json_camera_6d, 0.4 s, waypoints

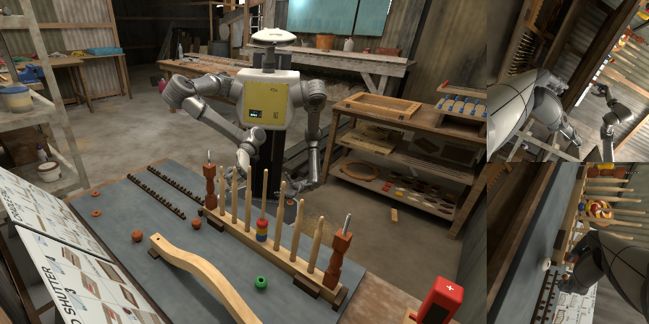R -76 85 977, -80 60 4, 32 47 -82, 29, tips 13 19 134, 16 82 136, 7 47 80, -11 44 71. L 209 112 1360, -59 -58 -55, 39 -81 43, 104, tips 9 10 133, 25 -112 135, 6 -113 135, -11 -113 131. Base. Camera 1395, 2 -87 -49
{"right": {"position": [-0.076, 0.085, 0.977], "rotation": [0.512, 0.645, 0.567, 0.315, 0.473, -0.823], "gripper": 0.029, "thumb": [0.013, 0.019, 0.134], "index": [0.016, 0.082, 0.136], "middle": [0.007, 0.047, 0.080], "ring": [-0.011, 0.044, 0.071]}, "left": {"position": [0.209, 0.112, 1.360], "rotation": [0.703, -0.040, -0.710, 0.391, -0.812, 0.433], "gripper": 0.104, "thumb": [0.009, 0.010, 0.133], "index": [0.025, -0.112, 0.135], "middle": [0.006, -0.113, 0.135], "ring": [-0.011, -0.113, 0.131]}, "base": [0.000, 0.000, 0.000]}

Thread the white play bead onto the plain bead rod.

{"right": {"position": [-0.077, 0.132, 1.002], "rotation": [0.514, 0.643, 0.567, 0.317, 0.472, -0.823], "gripper": 0.029, "thumb": [0.013, 0.020, 0.134], "index": [0.016, 0.082, 0.136], "middle": [0.007, 0.047, 0.079], "ring": [-0.011, 0.043, 0.070]}, "left": {"position": [0.209, 0.111, 1.360], "rotation": [0.703, -0.041, -0.710, 0.391, -0.811, 0.434], "gripper": 0.104, "thumb": [0.009, 0.010, 0.133], "index": [0.025, -0.112, 0.135], "middle": [0.006, -0.113, 0.135], "ring": [-0.011, -0.113, 0.131]}, "base": [0.000, 0.000, 0.000]}
